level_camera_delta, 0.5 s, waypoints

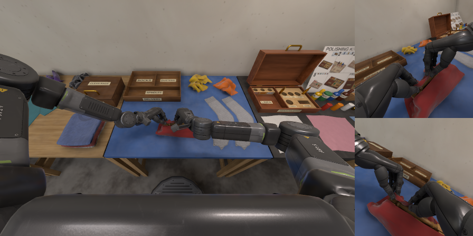R -3 538 361, -34 92 20, -18 -28 94, 0, tips 14 39 125, 22 51 126, 3 49 126, -12 46 122, -28 49 109. L -69 548 364, 50 87 -1, -38 21 -90, 0, tips 15 -39 126, 21 -52 126, 4 -50 126, -13 -47 122, -28 -49 109. Base. Head 0 54. Camera 625, 0 82 58, 100 0 0

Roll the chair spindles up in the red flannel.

R500514479500500500500t502520492i498488495m502493497r500501500l500501500 L500507480500500500500t502478491i499514494m500506497r500500500l500500500 B500500500
